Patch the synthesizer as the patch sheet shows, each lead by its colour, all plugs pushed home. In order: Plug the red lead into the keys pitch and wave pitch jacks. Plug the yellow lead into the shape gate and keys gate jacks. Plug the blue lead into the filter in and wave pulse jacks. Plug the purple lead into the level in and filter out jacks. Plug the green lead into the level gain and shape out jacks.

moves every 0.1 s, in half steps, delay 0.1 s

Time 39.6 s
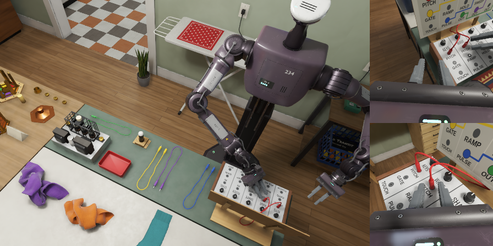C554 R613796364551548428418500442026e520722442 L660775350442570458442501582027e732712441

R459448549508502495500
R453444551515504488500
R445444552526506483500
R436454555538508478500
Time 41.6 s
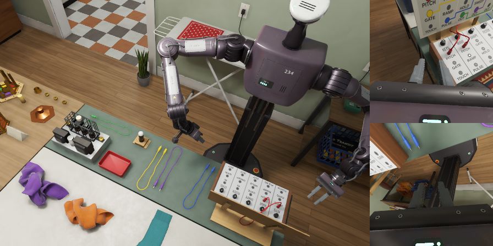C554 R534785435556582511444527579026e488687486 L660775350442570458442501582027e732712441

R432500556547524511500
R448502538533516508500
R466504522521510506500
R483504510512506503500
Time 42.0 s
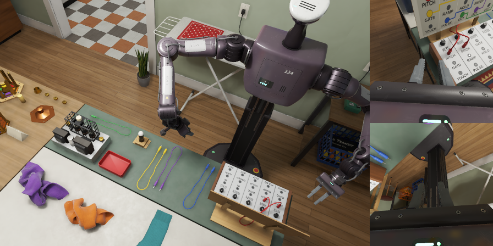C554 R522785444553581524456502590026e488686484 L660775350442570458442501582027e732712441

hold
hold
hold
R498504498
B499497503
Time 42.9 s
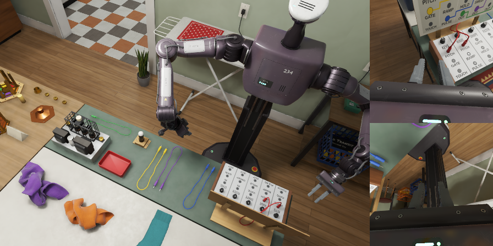C554 R519785443551581528452500588026e481686481 L662775355444570456439500579027e727712454

B491449551
B490444556
B490443559
B490443559
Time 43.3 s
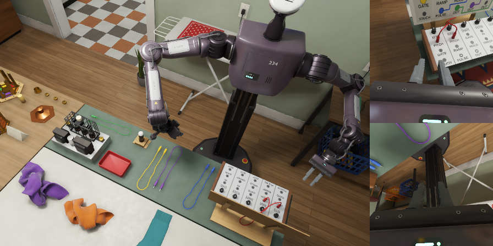C554 R505785441547581536439500579026e462686470 L660775377451570447427501568027e710712485

B491446557
L499504494 B491451552
B492458544
B494466534
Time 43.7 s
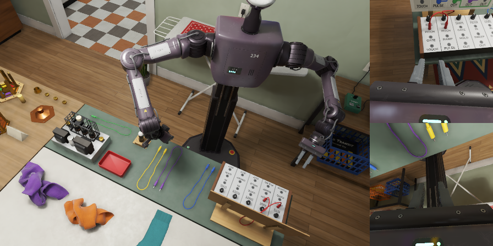C554 R494785435540581543426500567026e447686457 L657775398461570439416501555027e689712511

B496477524
B498489512
hold
hold
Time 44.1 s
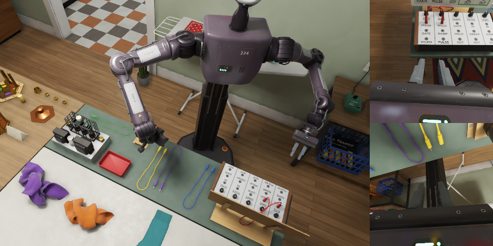C554 R490785432537581546422500563026e442686454 L655775405465570437413501550027e682712519

hold
hold
hold
hold
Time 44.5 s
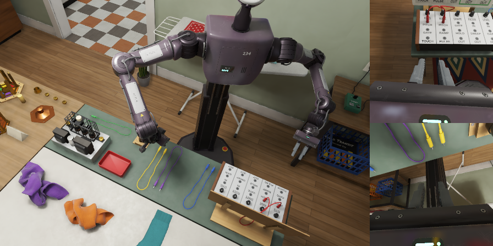C554 R490785432537581546422500563026e442686454 L655775405465569437413500550027e682712519

hold
hold
R500518498500498500500
R498538496500494500500
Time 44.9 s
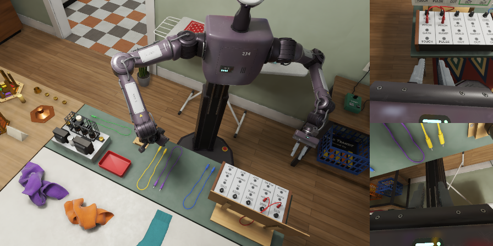C554 R490785432537581546422500563026e443687453 L655775405465569437413500550027e682712519

R500562496500490500500
R500580496500488500500
R500582496500488500500
R500574498500492500500
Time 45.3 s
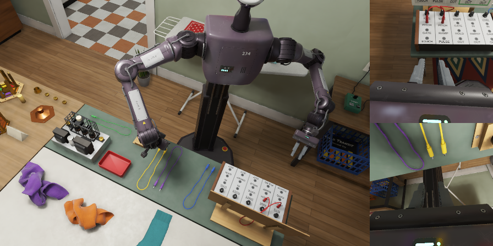C554 R490799432533581549417500556026e449694445 L655775405465570437413500549027e682712519

R500552498500496500500
R498532498
hold
hold
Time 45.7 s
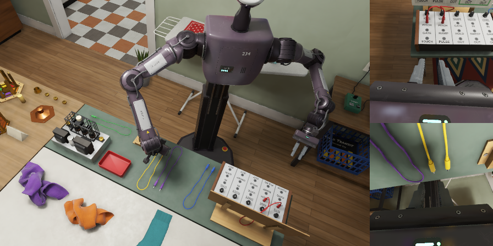C554 R491808432532581550416500554026e452698442 L655775405465569437413500550027e682712519

R498504496
hold
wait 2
R498508498502506498500
R496514498502512498500
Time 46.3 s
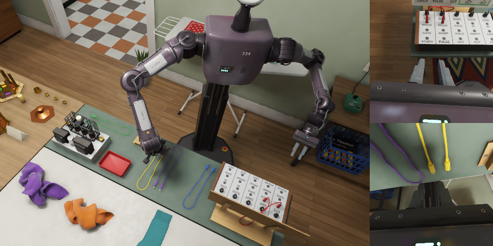C554 R491808432532581549416500555026e452698443 L655775405465569437413500550027e682712519

R496522496504520498500
R498526496506524495500
R498534498504520496500
R496540498502512498500
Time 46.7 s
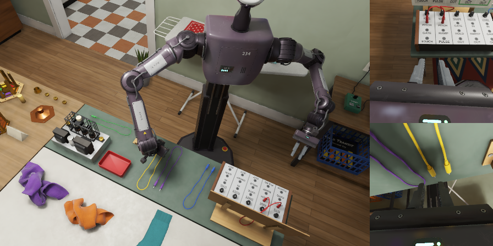C554 R491813432542578546425500566026e451702445 L655775405465569437413500550027e682712519

R498538498502506500500
R498530498
R498522496500500500500
R498516496
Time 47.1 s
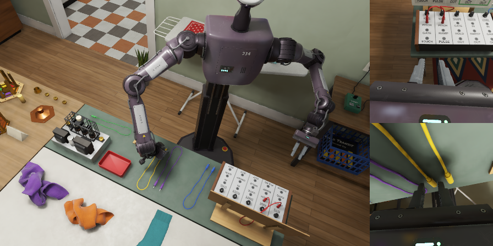C554 R491819433544578545428500569026e454705443 L655775405465569437413500550027e682712519

R496512498
hold
hold
R498506498500500500474
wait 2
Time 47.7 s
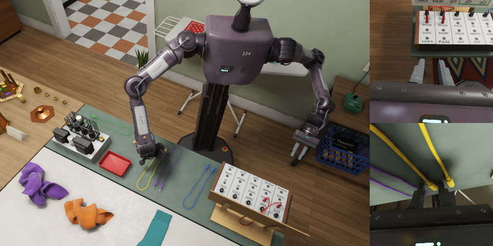C554 R491820432544578545428500570026e454706443 L655775405465569437413500550027e682712519

hold
hold
hold
hold
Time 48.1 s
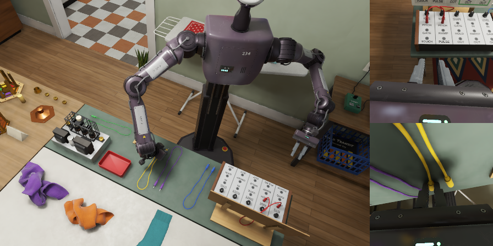C554 R490820433544578545428500570010e454706443 L655775405465569437413500550027e682712519

hold
R500498496 L483502496500502500503
R500488496 L465502494500502500505
R498472496 L449500494500504500500
R496456496500498498500 L439500493500506502508
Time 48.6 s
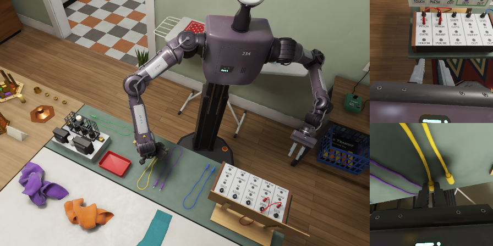C554 R491816432544578545428500570010e452703445 L649775404463569438414500551029e682713518

R497436490495496494500e461448530 L424500490498506502500
R500422484491494491500 L412500490498508502500
R503410473482488484500 L404498490498510502500
R504402465475482479500 L400498489498510502500
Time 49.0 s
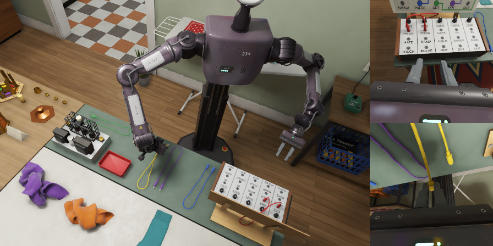C554 R491799429547579541425511565010e445693451 L631774403459568439417500556035e682716513

R507398457467478473500 L398500489498508502500e486530481
R508394449460474470500 L398498489498508502500e480536480
R508392445457472471500 L398498489498508502500e477540478
R510392443455472471500 L400500489498510502500e471542477
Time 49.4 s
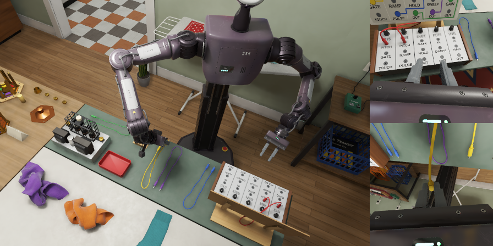C554 R494774419557578527420544542010e439684461 L609773400454567441421500561035e678726504

R508392445455472473500 L400500489498510502500e465544478
R508392445453474475500 L400498491498508502500e461544478
R508392445449474477500 L400498491498508504500e457544479
R508390445447474480500 L400500491498510502500e453540477
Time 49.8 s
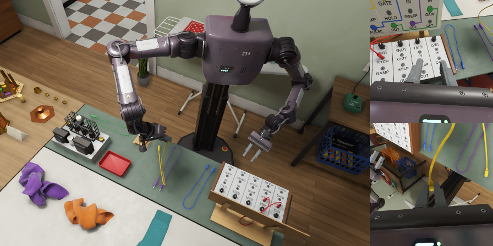C554 R496749407567573512426567504010e436680468 L587772398449565444426499567035e668738496

R508390445448476482500 L402500491498510502500e449536477
R508390445448478484500 L402498489498508502500e449534477
R506390449446478488500 L400498489498508502500e447532476
R503388455445480490500 L400498491498510502500e447528476
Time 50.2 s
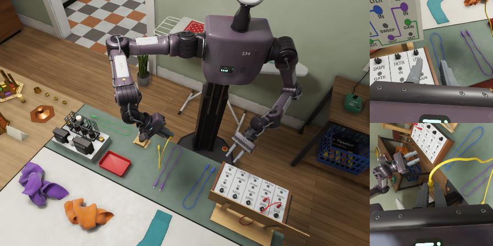C554 R498724396575566496437568463010e436677472 L565771396444563446430499572035e655747487

R502384466445480490500 L400498491496510502500e447522476
R501382474443482492500 L400498491496508502500e447518474
R500380482441484496500 L400498491498508504500e457510460
R501380488441484498500 L402498491498508504500e470502445
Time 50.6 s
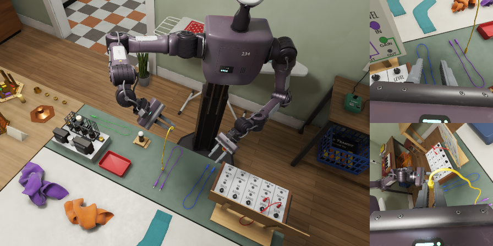C554 R499697391580557480448547428010e435676477 L543770394439561449436499576035e642751478

R499382490444486500500 L406500490496508502500e475494436
R499388490446488502500 L410500490496508502500e468494447
R497404492454490501500 L420500491498508502500e463494458
R495424494464492502500 L431500494498506502500e473492457
